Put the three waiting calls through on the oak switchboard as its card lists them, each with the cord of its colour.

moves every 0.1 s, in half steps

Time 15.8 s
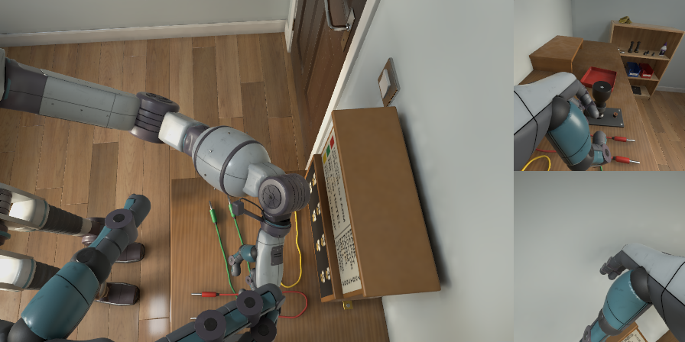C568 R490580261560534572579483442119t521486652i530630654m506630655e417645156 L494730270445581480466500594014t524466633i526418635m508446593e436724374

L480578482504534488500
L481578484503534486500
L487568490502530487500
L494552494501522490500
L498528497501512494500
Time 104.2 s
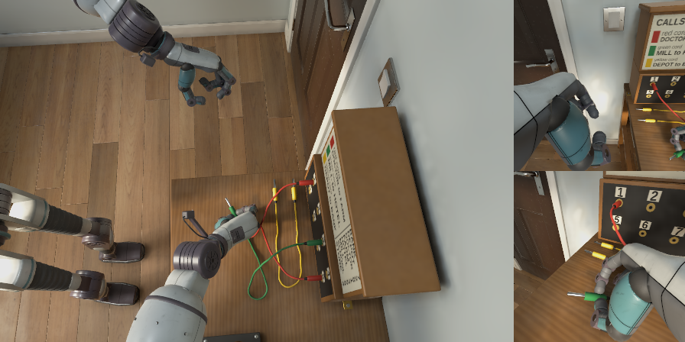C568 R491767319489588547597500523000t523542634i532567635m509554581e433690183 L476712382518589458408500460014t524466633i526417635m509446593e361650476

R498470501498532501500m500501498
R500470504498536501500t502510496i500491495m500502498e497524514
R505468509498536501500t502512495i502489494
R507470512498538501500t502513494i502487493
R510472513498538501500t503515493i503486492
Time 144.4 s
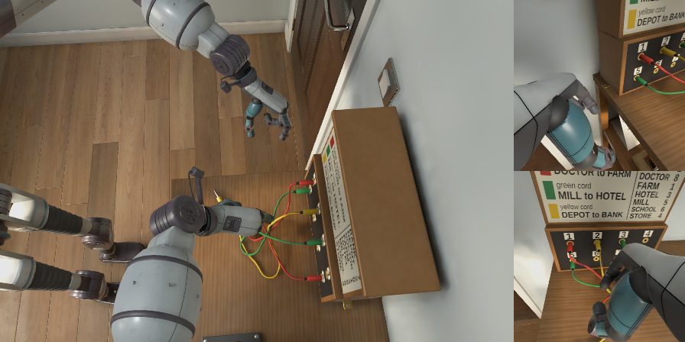C568 R498738316509589544595505470014t524534633i526582635m509554593e450651194 L513752379496589454400500509047t522488653i521396654m509446593e394674464

R464518503502464499500e483496468
R465518505503464498500e483496473
R465518505503464498500
R465518505502464499500
R465520505502462499500
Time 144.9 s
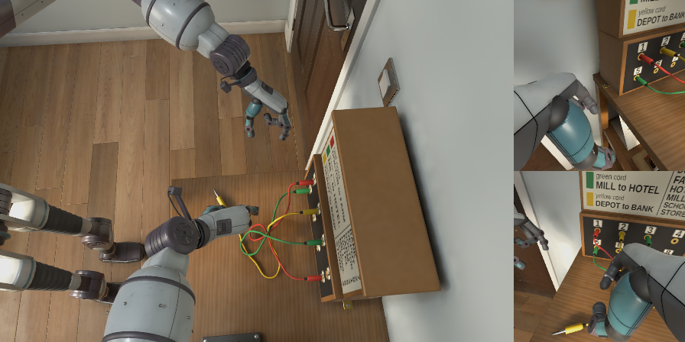C568 R487743318496589546600503504014t524534633i526582635m509554593e446651187 L513752379496589455400500509047t522488653i521396654m509446593e394674464

R469522503503462498500
R472524503503464498500e490508483
R474528504503464498500e489518486
R480532505502466499500e492522491
R492530502502470499500e495520496
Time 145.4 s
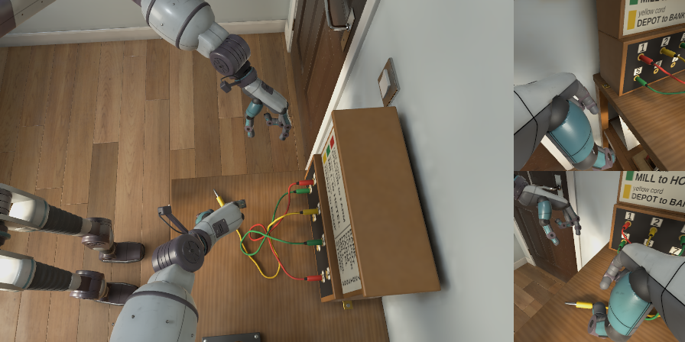C568 R480751319482588544593500537014t524534633i526582635m509554593e443653184 L513751379496589455400500509047t522488653i521396654m509446593e394674464

R498526501503476501500e499516498
R502514499503488501500e499508498
hold
hold
hold
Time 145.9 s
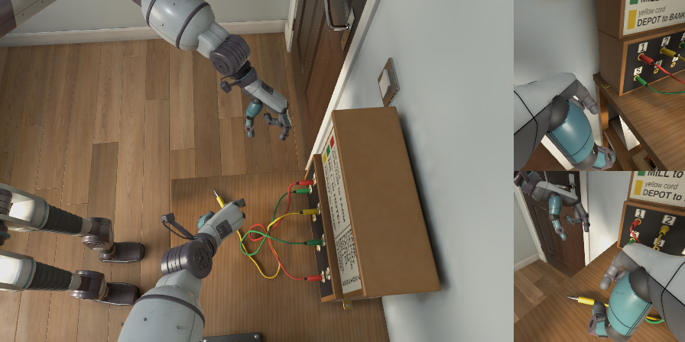C568 R480753319479587544590500544014t524534633i526582635m509554593e443655184 L513752379496589455400500509047t522488653i521396654m509446593e394674464

hold
hold
R503518517500496500500e506522513
R504536533500494500500e511544526
R506544541500494500500e518546536
R510542539500494500500
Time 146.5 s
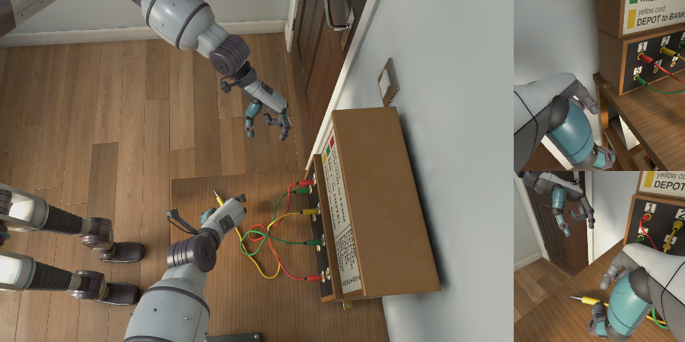C568 R480759324477588543588500547014t524534633i526582635m509554593e446662189 L513752379496589455400500509047t522488653i521396654m509446593e394674464

R506540529
R502536518
R500532507
R500528500502500499500
R500522500
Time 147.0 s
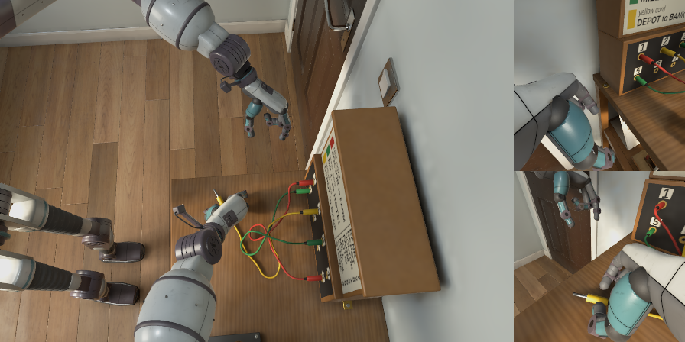C568 R481769329476587542587500549014t524534633i526582635m509554593e447669194 L513751379496589455400500509047t522488653i521396654m509446593e394674464

R500518500
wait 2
R500506500
hold
Ri500498500
Rt500504500i501495500
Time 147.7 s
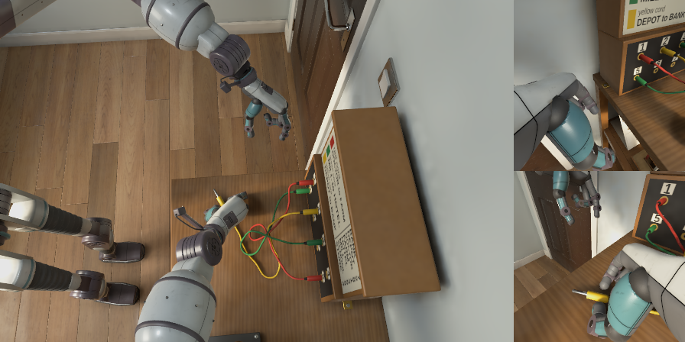C568 R481771329476587543587500549014t525534633i526582635m509554593e447671194 L513752379496589455400500509047t522488653i521396654m509446593e394674464

R500508500e493514497
R500504500i500495500e491518494
R500502500t499503501i500495500e491516494
Ri500495500e494512494
Rt499502500i501495500
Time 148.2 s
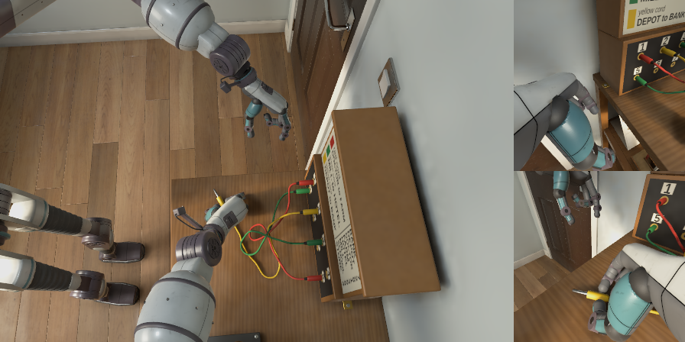C568 R481770329476587542587500549006t525538633i527574635m509554593e446673193 L513752379496589455400500509047t522488653i521396654m509446593e394674464

Rt499503500i501495500
R502502499t499504500i501495500
Rt499504500i500495500
Rt500502499i500498499
Rt500508496i501493495m500500497
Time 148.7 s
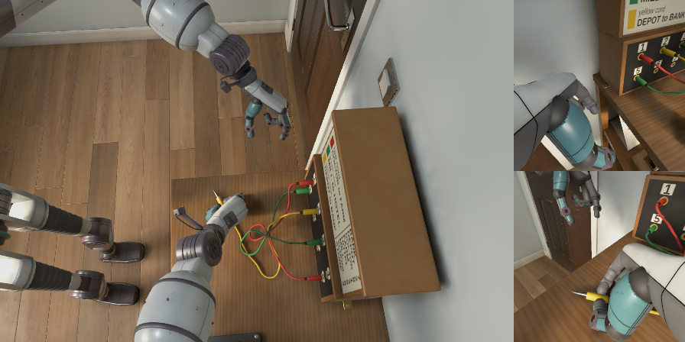C568 R481770329476587543587500549001t525540633i527569636m509554593e446673193 L513752379496589455400500509047t522488653i521396654m509446593e394674464

Rt501513494i503488492m500499496
Rt501514493i503487492
Rt501512495i502489494m500500496
Rt501513494i500488493m500500496
Rt501512495i499489494m500500496
